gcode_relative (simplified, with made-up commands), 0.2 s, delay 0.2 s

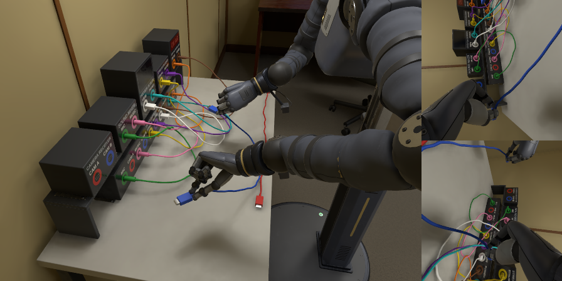R 392 -12 133, 67 -34 -66, 49 87 5, 0, tips 14 39 125, 16 55 126, 7 44 65, -10 42 58, -22 41 53. L 392 362 147, 58 48 -66, -67 74 -5, 0, tips 14 -38 125, 16 -55 126, 6 -44 67, -10 -42 60, -21 -40 54. Base. Camera 266 829 673, 15 -78 -61, -98 -18 0

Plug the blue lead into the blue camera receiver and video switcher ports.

T1 G91 G1 X8.4 Y35.4 Z-4.3 A-0.5 B0.3 C7.0 S0.0
T2 G91 G1 X15.6 Y-8.0 Z6.1 A-0.4 B-0.1 C-6.4 S0.0
T2 M100 (index) 1.0 0.5 0.8
T2 M100 (little) -0.5 0.0 1.1
